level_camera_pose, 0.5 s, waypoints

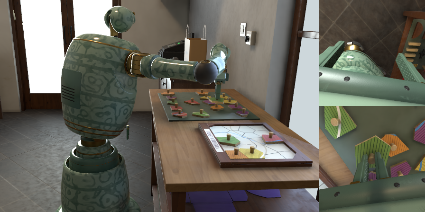R 288 352 1409, 0 100 0, 4 0 100, 14. L -258 752 1841, 0 100 -1, 100 0 -9, 110. Base. Camera 1243, 0 28 96, 100 -2 0
R572588602500600500504500600014 L435688710500600499600500491110 B500500500

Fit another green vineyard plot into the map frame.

R592588558500600500486500599000
